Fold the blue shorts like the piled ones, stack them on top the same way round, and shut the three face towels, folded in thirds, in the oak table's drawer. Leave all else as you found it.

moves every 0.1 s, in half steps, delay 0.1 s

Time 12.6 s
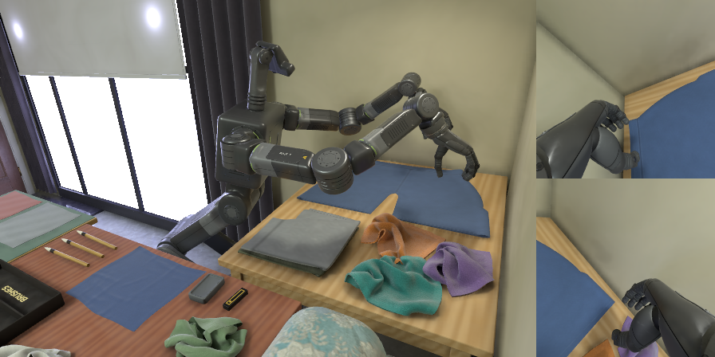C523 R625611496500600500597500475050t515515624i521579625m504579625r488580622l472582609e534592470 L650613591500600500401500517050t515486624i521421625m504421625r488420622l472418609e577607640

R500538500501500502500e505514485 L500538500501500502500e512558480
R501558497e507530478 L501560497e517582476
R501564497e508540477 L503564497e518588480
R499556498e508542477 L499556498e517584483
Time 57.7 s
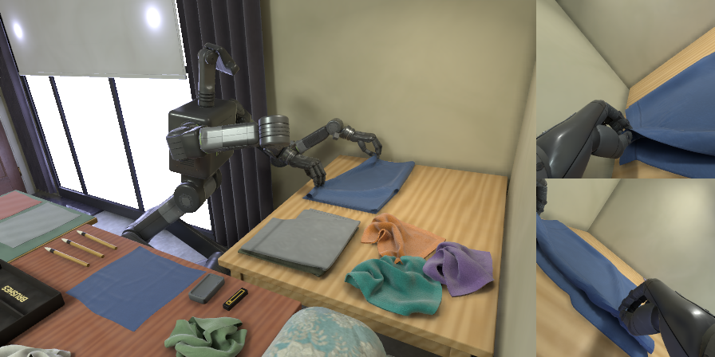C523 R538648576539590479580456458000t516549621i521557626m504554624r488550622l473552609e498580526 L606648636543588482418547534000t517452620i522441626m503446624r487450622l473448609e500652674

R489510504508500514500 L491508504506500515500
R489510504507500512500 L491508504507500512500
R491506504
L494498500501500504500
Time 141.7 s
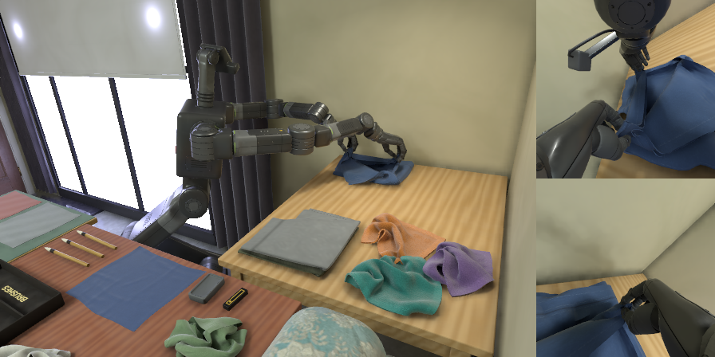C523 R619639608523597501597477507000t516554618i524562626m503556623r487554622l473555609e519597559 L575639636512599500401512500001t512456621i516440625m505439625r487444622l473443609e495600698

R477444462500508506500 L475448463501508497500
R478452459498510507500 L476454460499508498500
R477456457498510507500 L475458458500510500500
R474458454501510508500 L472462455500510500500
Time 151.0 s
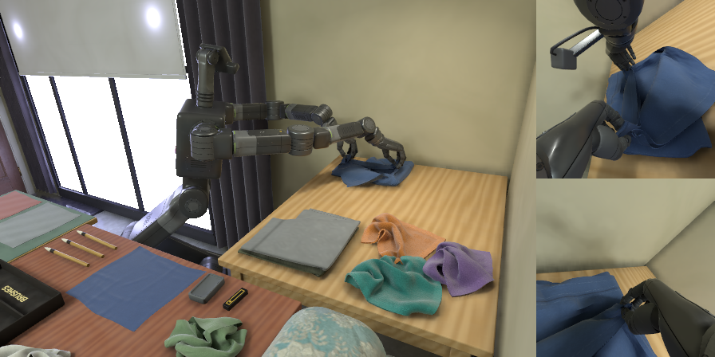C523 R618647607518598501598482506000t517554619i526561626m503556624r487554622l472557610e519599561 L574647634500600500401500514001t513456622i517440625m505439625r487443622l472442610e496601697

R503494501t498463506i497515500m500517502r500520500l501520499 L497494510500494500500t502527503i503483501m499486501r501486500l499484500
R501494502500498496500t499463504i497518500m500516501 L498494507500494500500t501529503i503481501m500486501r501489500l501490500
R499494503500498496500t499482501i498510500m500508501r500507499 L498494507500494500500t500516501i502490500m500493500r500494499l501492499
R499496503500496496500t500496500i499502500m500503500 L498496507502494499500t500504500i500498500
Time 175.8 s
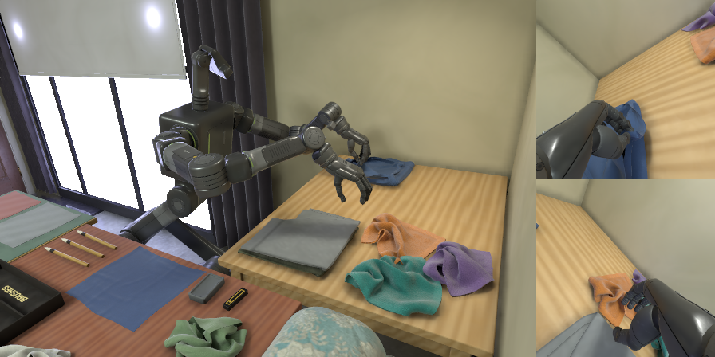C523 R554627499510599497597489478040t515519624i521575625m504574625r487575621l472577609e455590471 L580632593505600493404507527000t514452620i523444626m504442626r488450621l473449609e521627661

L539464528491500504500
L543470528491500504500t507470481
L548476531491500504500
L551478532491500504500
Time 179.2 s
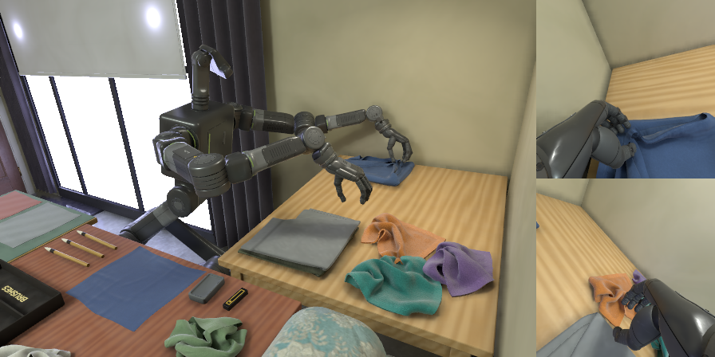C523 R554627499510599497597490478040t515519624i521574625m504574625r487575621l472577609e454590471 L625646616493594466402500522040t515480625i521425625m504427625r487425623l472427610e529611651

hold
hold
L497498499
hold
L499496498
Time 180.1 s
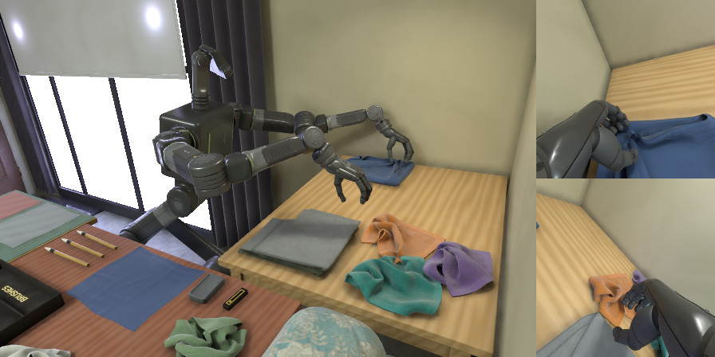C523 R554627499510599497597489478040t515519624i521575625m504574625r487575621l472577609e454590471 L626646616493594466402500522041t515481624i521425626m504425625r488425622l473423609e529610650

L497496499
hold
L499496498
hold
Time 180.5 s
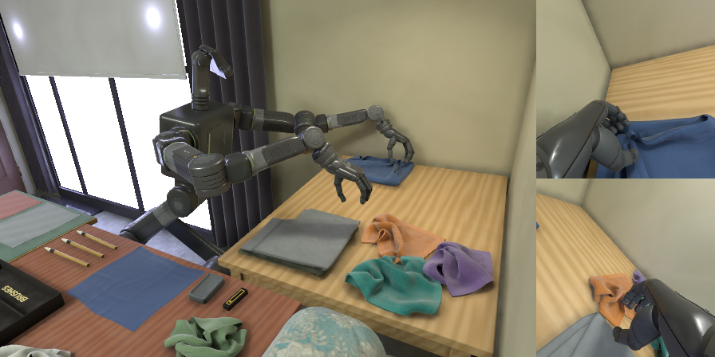C523 R554627499510599497597490478040t515519624i521575625m504574625r487575621l472577609e454590471 L626645616493594466402500522041t515481624i521425626m504425625r488425622l473423609e529609649

hold
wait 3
L496498500
L493498498
hold
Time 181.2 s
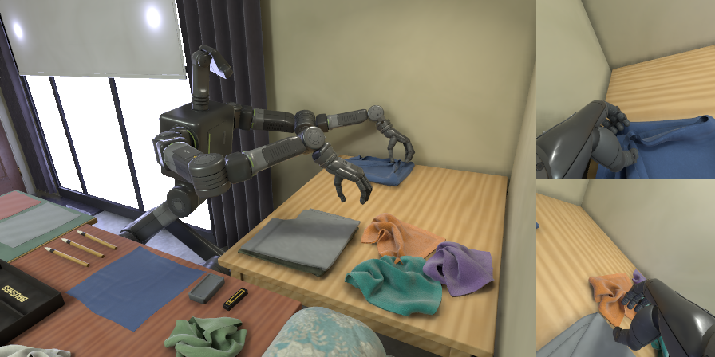C523 R554627499510599497597490478040t515519624i521574625m504574625r487575621l472577609e454590471 L626646616493594466402500522041t515481624i521425626m504425625r488425622l473423609e529609649

hold
hold
L496478500504500499500
L493460498509498495500
L489440498514498492500
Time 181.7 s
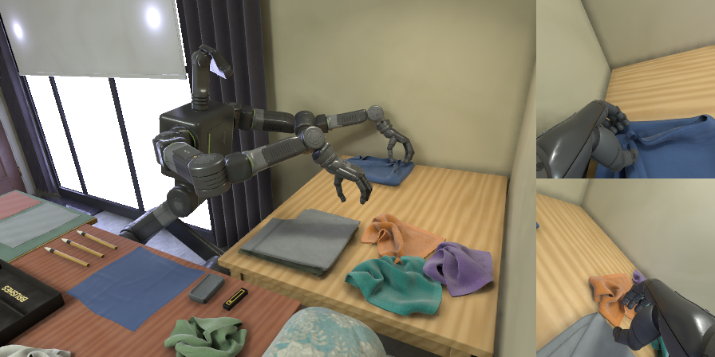C523 R554627499510599497597490478040t515519624i521575625m504574625r487575621l472577609e454590471 L626644615493594468402501522041t515481624i521425626m504425625r488425622l473423609e529609650

L480436499516496492500
L465434499517494493500
L449440501517490493500e490516540
L434448502517488495500e487520548
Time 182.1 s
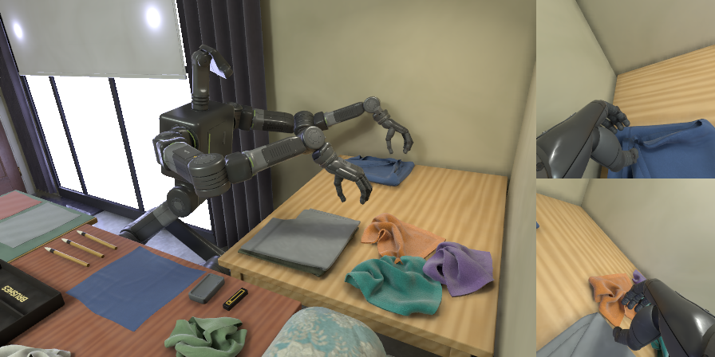C523 R554627499510599497597490478040t515519624i521574625m504574625r487575621l472577609e454590471 L623634616499597476402503519041t515481624i521425626m504425625r488425622l473423609e528611654

L425454506517486495500
L422462509516486498500
L423466511514484499500
L424470515511484500500
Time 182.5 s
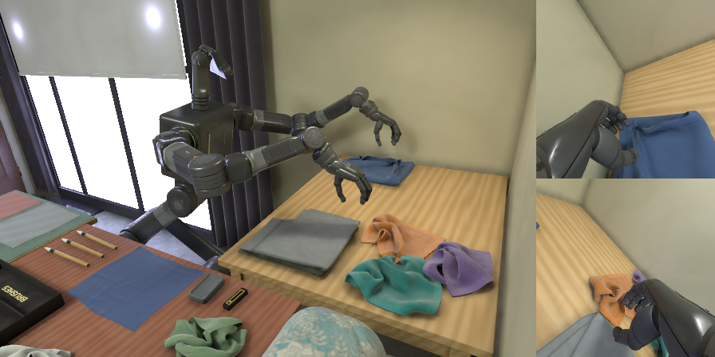C523 R554627499510599497597490478040t515519624i521575625m504574625r487575621l472577609e455590471 L610625617504599488401506511041t515481624i521425626m504425625r488425622l473423609e526615664

L425474516509484501500
L426478520509484501500
L426482520510482503500
L436486518508484503500
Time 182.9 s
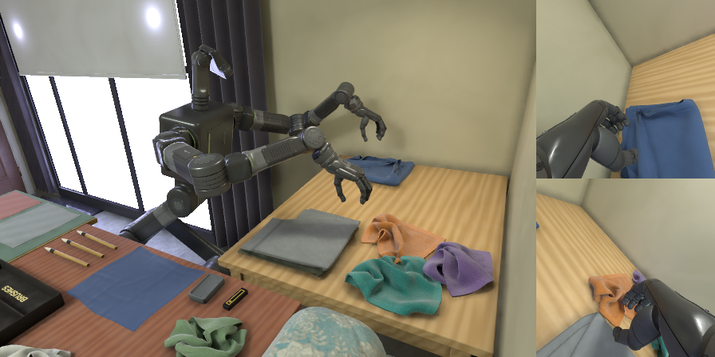C523 R554627499510599497597490478040t515519624i521574625m504574625r487575621l472577609e455590471 L596620621506600495400506500041t515481624i521425626m504425625r488425622l473423609e523617670

L450490515505488502500
L471494509
L487498505
hold
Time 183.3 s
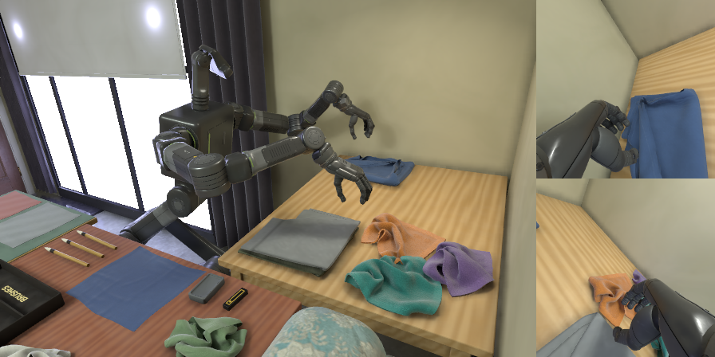C523 R554627499510599497597490478040t515519624i521574625m504574625r487575621l472577609e455590471 L587619624506600500400506492041t515481624i521425626m504425625r488425622l473423609e521618673

hold
hold
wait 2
L499496498
hold
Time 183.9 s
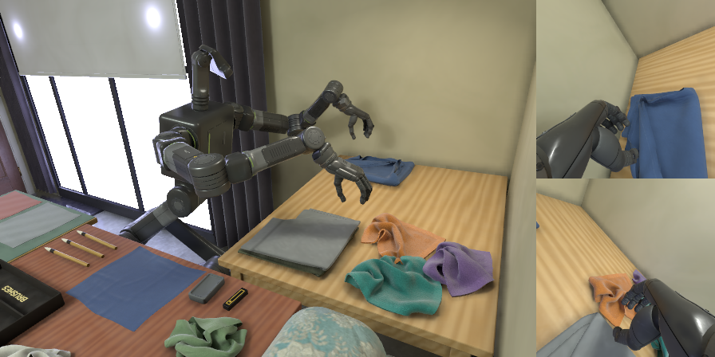C523 R554627499510599497597490478040t515519624i521574625m504574625r487575621l472577609e455590471 L586619624505600500400505492041t515481624i521425626m504425625r488425622l473423609e521618674

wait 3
L497498499
L499498496 B501500502
L497498493 B501499504
L498498490502502499500 B502499506
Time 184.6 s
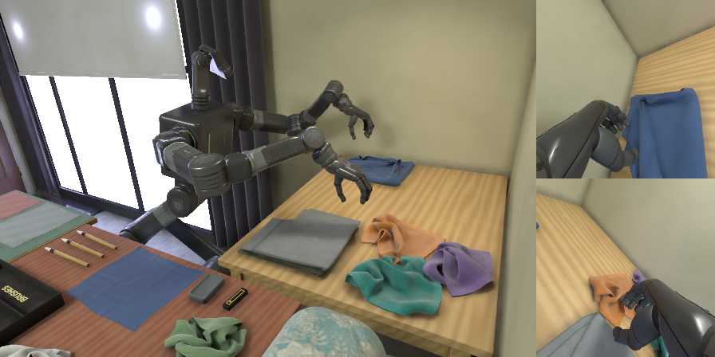C523 R555627499510599497597489478040t515519624i521574625m504574625r487575621l472577609e455590471 L587619624505600500400505492041t515481624i521425626m504425625r488425622l473423609e521618673

L498498488502504499500 B502499506
L496496484500504500500 B503498508
L495496483498504501500 B504498509
L496496478500504500500 B504498511
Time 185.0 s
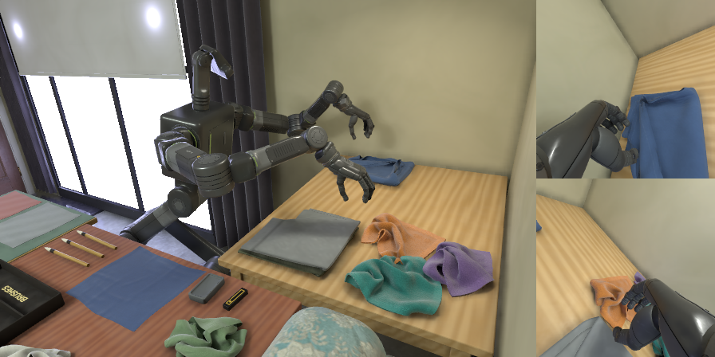C523 R557627501510599497597490480040t515519624i521574625m504574625r487575621l472577609e458590471 L587619624505600500400505492041t515481624i521425626m504425625r488425622l473423609e521618673

L497498475500506500500 B504498512
L497498475500506500500 B505497514
L494496474500506500500 B506497515
L495498470500506500500 B506497516
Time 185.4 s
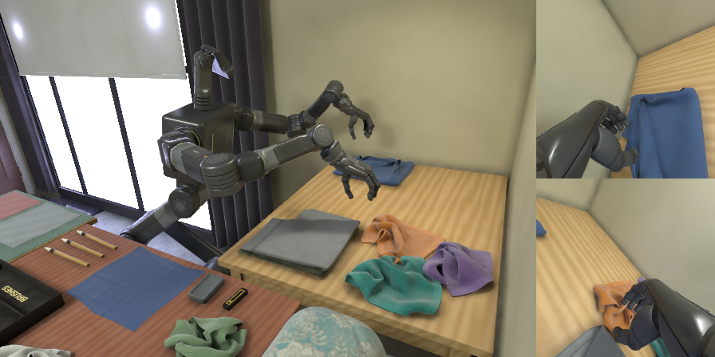C523 R562627504510599498598490483040t515519624i521575625m504574625r487575621l472577609e464590471 L587619624505600500400505492041t515481624i521425626m504425625r488425622l473423609e521618673

L496498467500508500500 B506497517
L495498465499508498500 B506496518
L494498464500508500500e507496484 B507496519
L494498462500508500500 B507496520
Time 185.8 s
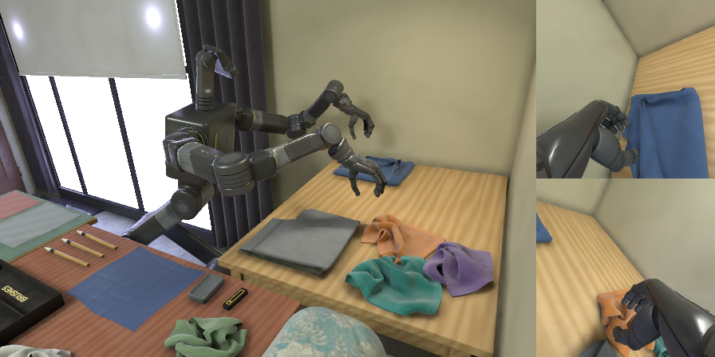C523 R568627509510599498599490488040t515519624i521575625m504574625r487575621l472577609e472590471 L587619624505600500400505492041t515481624i521425626m504425625r488425622l473423609e520618672

L494496462500510500500 B508496521
L495498459500510500500 B508496522
L494496457500510500500 B508496523
L493498455500510500500 B508496523
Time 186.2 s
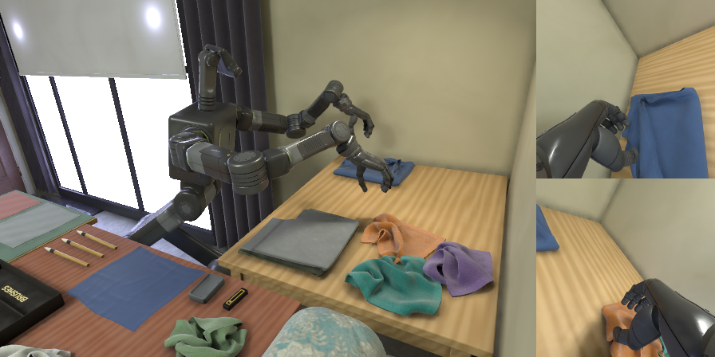C523 R575627516510599499599490494040t515519624i521575625m504574625r487575621l472577609e481590472 L587619624505600500400505492041t515481624i521425626m504425625r488425622l473423609e520617672

L491498454500510500500 B509495524
L493498454499510498500 B509495525
L494498453500510500500 B509495525
L494496453500512500500 B509495525
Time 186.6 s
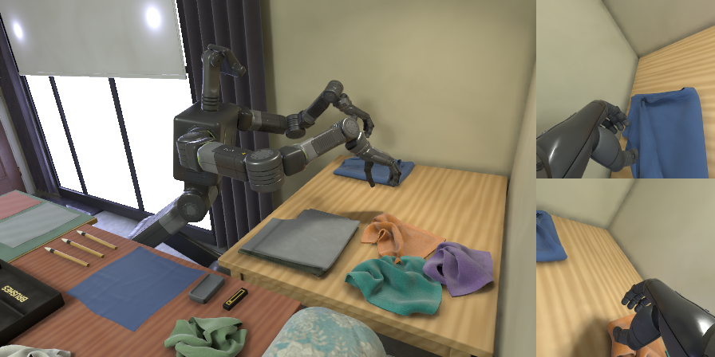C523 R583627524511599499599489501040t515519624i521575625m504574625r487575621l472577609e493590474 L587619624505600500400505492041t515481624i521425626m504425625r488425622l473423609e519618672

L492496452500512500500 B510495526
L492498452500512500500 B510495526
L494498451500510500500 B509495526
L494498453500510500500 B509495526
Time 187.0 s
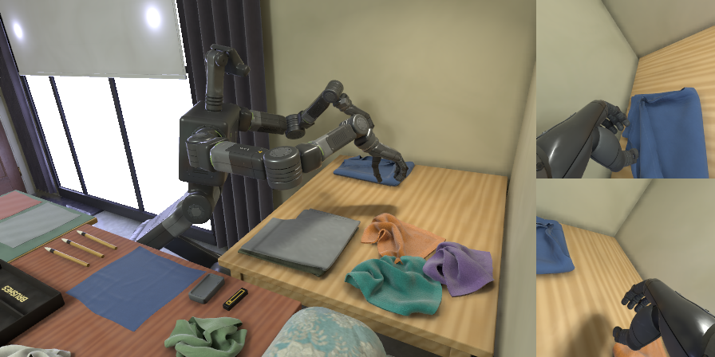C523 R591627534511599500599489508040t515519624i521575625m504574625r487575621l472577609e504590477 L587619624505600501400505492041t515481624i521425626m504425625r488425622l473423609e519618671

L492498452499510498500 B509495526
L492498452499512498500 B510495526
L494498451500512500500 B509495526
L494496453500512500500 B509495525
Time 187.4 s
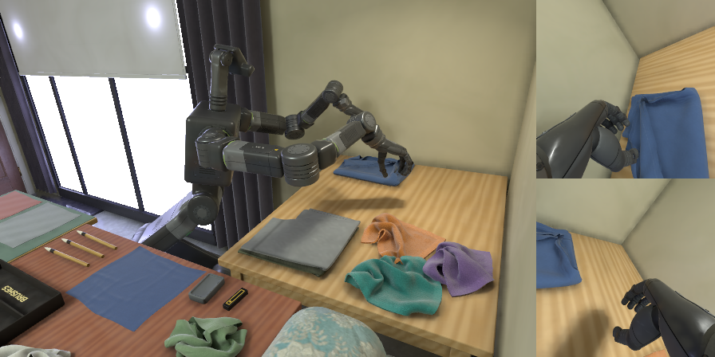C523 R599627545510599501598489516040t515519624i521575625m504574625r487575621l472577609e519590482 L587619624505600501400506492041t515481624i521425626m504425625r488425622l473423609e518618670

L493498454498510501500 B509495525
L491496456498510501500 B509496524
L493498455500510500500 B509496524
L494498457500510500500e509494484 B509496523
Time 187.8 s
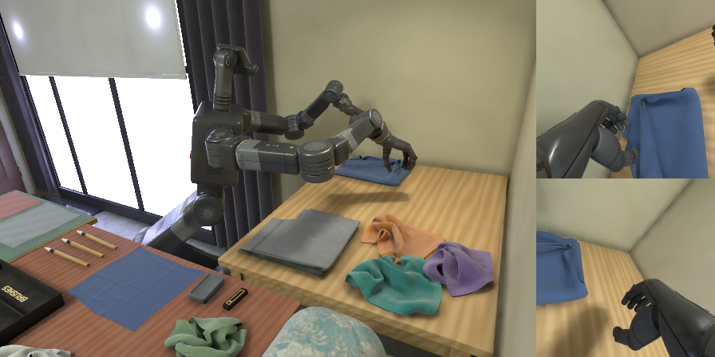C523 R605627555510599502597490523040t515519624i521575625m504574625r487575621l472577609e530590486 L587619624505600500400505492041t515481624i521425626m504425625r488425622l473423609e517618670

L495498459500510500500 B508495523
L496496461500510500500 B508496522
L494498462500510500500 B507496521
L494498464499508498500 B507496519
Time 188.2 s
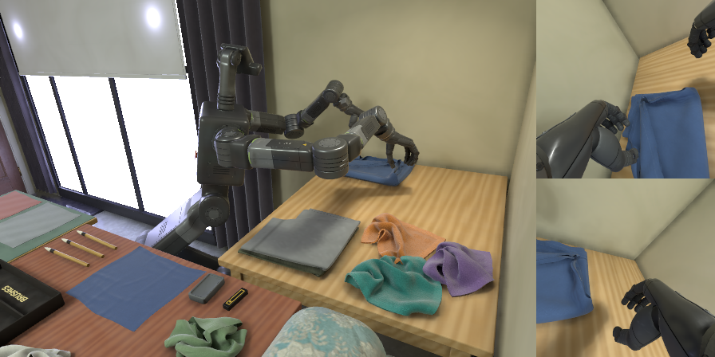C523 R610627565510599503595489530040t515519624i521575625m504574625r487575621l472577609e539590491 L587618624505600501400505492041t515481624i521425626m504425625r488425622l473423609e517617670

L493498466499508498500 B507496519
L493498466500508500500 B507497518
L495498470500508500500 B506497516
L496498474500506500500 B505497515
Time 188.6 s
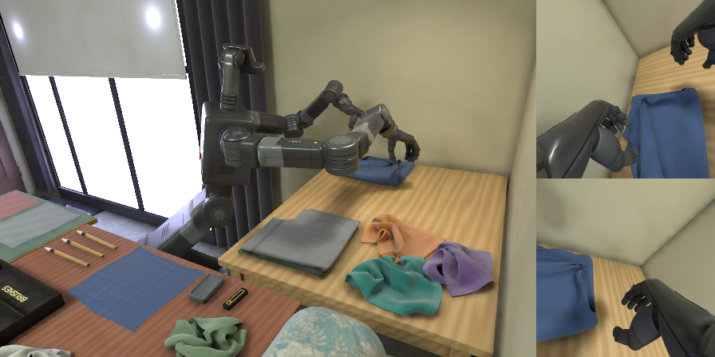C523 R613627572510599503593489534040t515519624i521575625m504574625r487575621l472577609e545590494 L587619624505600500400505492041t515481624i521425626m504425625r488425622l473423609e517617670

L494496474500506500500 B505497514
L495498476 B505497513
L496498480500504500500 B504498511
L497498482500504500500 B504498510
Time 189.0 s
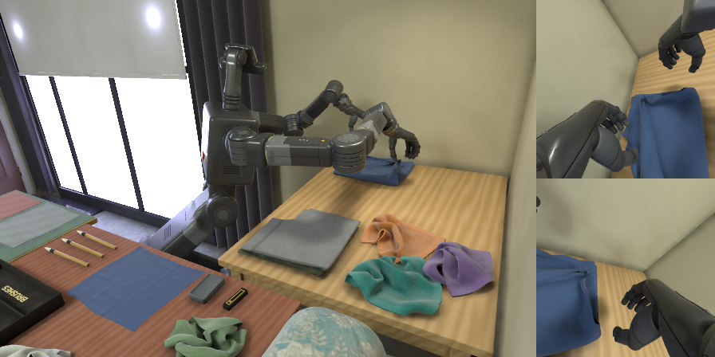C523 R616627578510599503592489538040t515519624i521574625m504574625r487575621l472577609e550590498 L587618624505600501400505492041t515481624i521425626m504425625r488425622l473423609e517617670

L496496484 B503499509
L495498487499504498500 B503498508
L496498491 B502499506
L497498493 B501499504
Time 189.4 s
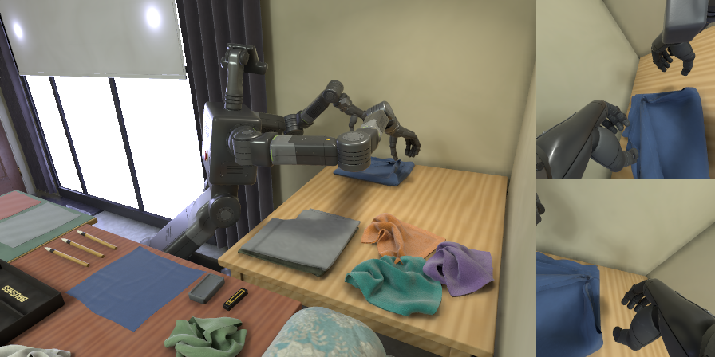C523 R617627583510599504591490541040t515519624i521575625m504574625r487575621l472577609e555590501 L587619624505600500400505492041t515481624i521425626m504425625r488425622l473423609e516617670

B501500502
hold
hold
L498498501
